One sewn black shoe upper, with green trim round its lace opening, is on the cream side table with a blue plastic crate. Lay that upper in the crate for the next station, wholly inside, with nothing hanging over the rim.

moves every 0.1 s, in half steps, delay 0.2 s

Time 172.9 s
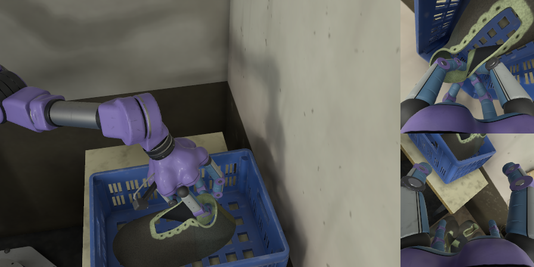C545 R429684300571552548552509415195t500390679i609500679m500609679r391500679 L502694384547588492412546485005t500513675i513501673m497489673r493501671

L515578504
L509564503
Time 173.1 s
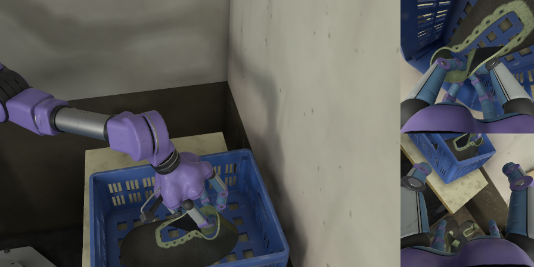C545 R429684300571552548552509415195t500390679i609500679m500609679r391500679 L504705384547588492412546485005t500513675i513501673m497489673r493501671

L505550504
L502528503
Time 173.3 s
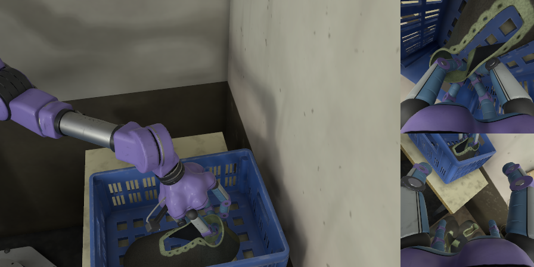C545 R429684300571552548552509415195t500390679i609500679m500609679r391500679 L506713384547588492412546485005t500513675i513501673m497489673r493501671

hold
hold
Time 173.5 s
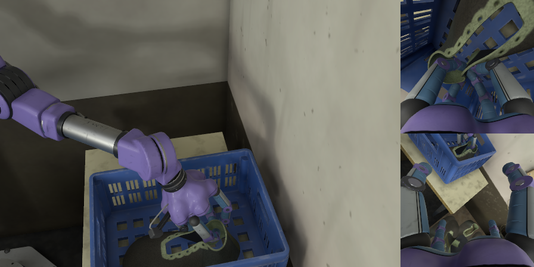C545 R429684300571552548552509415195t500390679i609500679m500609679r391500679 L506718384547588492412546485005t500513675i513501673m497489673r493501671

hold
hold
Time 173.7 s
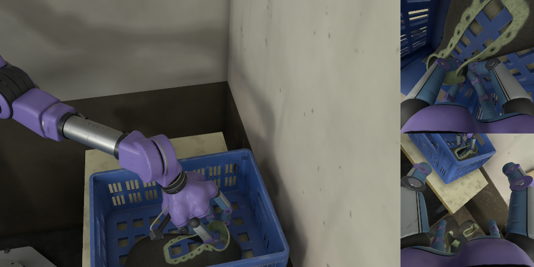C545 R429684300571552548552509415195t500390679i609500679m500609679r391500679 L506719384548588492413546485004t500513675i513501673m497489673r493501671

L500502500t500486490i476499483m503522483r517499487
Lt500506499i500499497m503498497r494499500
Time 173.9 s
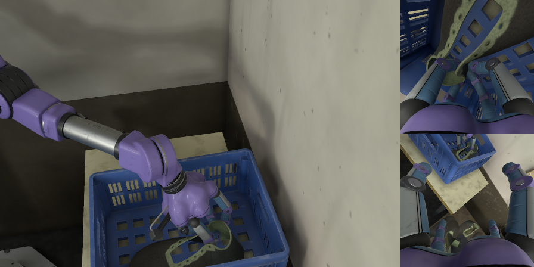C545 R429684300571552548552509415195t500390679i609500679m500609679r391500679 L506719384548587492413546485004t500513675i513501673m497489673r493501671

Lt500525503i526499504m503472504r468499507
Lt500532505i533499506m502467506r462498509
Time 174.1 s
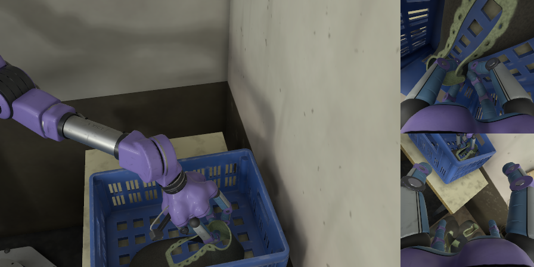C545 R429684300571552548552509415195t500390679i609500679m500609679r391500679 L506720384548588492413546485005t500513675i514501674m497489673r493502671

Lt500530504i533500505m501466506r468499507
Lt500515501i516500502m500483502
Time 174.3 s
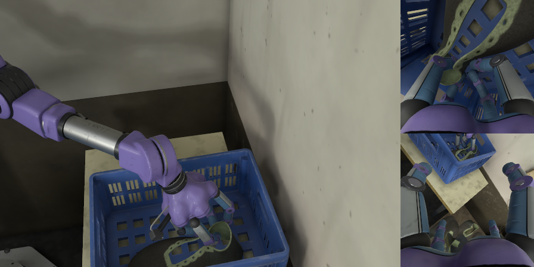C545 R429684300571552548552509415195t500390679i609500679m500609679r391500679 L506720384548588492413546485034t500529676i526500675m500475675r476501675

Lt500508501i504500501m500494501
Li499500500
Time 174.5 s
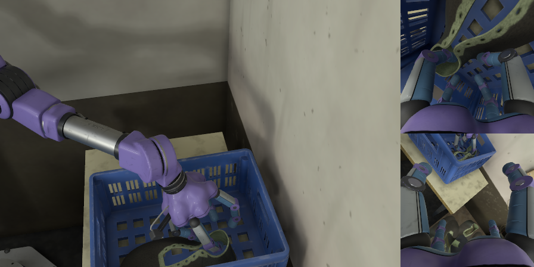C545 R429684300571552548552509415195t500390679i609500679m500609679r391500679 L506720384548587492413546485073t500547678i547500679m500455678r456500679

L500490500t500502501m500501500
L500474500t500501500
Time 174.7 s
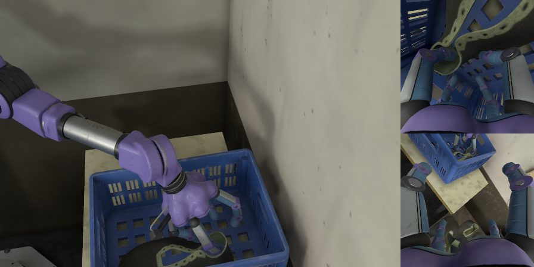C545 R429684300571552548552509415195t500390679i609500679m500609679r391500679 L506720384548587492413546485079t500550679i549500679m500452679r453500679

L500456500t500499500
L502440499t500497500
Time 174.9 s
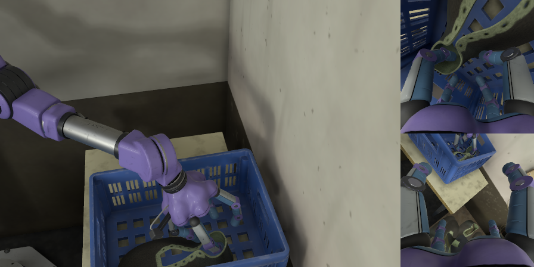C545 R429684300571552548552509415195t500390679i609500679m500609679r391500679 L506718384548587492413546485079t500551679i548500679m500452679r453500679

L500426500t500496500
L498414501
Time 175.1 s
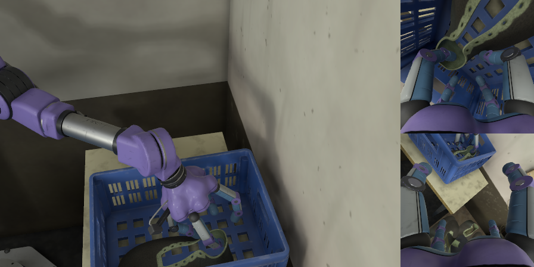C545 R429684300571552548552509415195t500390679i609500679m500609679r391500679 L506713384548587491413546485079t500551679i548500679m500452679r453500679

L491406508
L484402516
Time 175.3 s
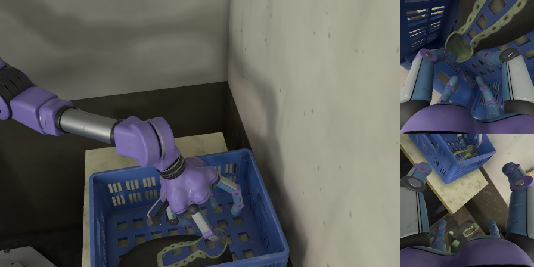C545 R429684300571552548552509415195t500390679i609500679m500609679r391500679 L506705384548587491413546485076t500548679i548500679m500452679r453500679

L476408521
L473418524
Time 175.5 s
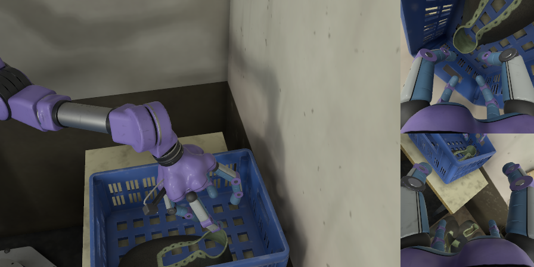C545 R429684300571552548552509415195t500390679i609500679m500609679r391500679 L505695385548587491413547485075t500547679i548500679m500452679r453500679

L474438522
L479454519
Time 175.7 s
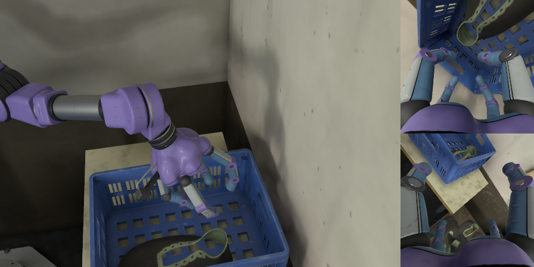C545 R429684300571552548552509415195t500390679i609500679m500609679r391500679 L502685388548587491413547485075t500547679i548500679m500452679r453500679

L489474512
L496490505
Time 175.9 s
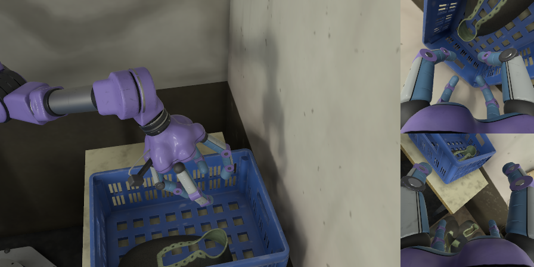C545 R429684300571552548552509415195t500390679i609500679m500609679r391500679 L500679390548587491413547485075t500547679i548500679m500452679r453500679

hold
hold
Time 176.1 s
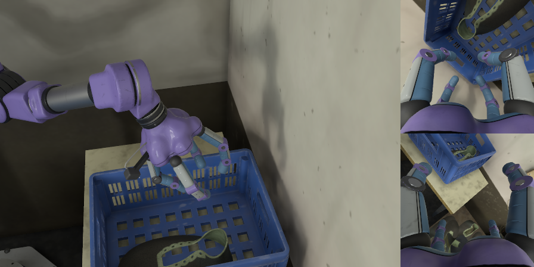C545 R429684300571552548552509415195t500390679i609500679m500609679r391500679 L499677391548587491413547485075t500547679i548500679m500452679r453500679

hold
hold
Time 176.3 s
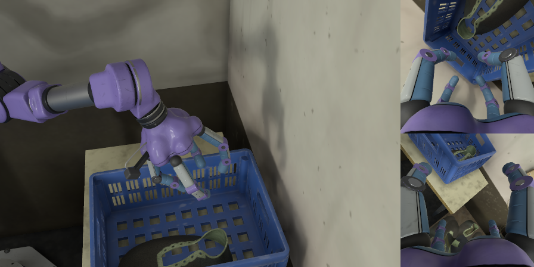C545 R429684300571552548552509415195t500390679i609500679m500609679r391500679 L499677391548587491413546485075t500547679i548500679m500452679r453500679

hold
hold
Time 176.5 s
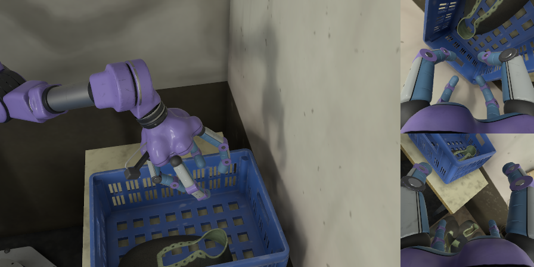C545 R429684300571552548552509415195t500390679i609500679m500609679r391500679 L499677391548587492413546485075t500547679i548500679m500452679r453500679

hold
hold
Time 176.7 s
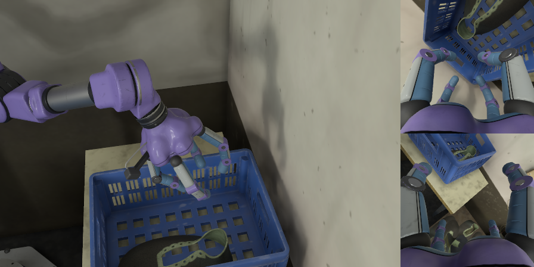C545 R429684300571552548552509415195t500390679i609500679m500609679r391500679 L499677391548587492413546485075t500547679i548500679m500452679r453500679

hold
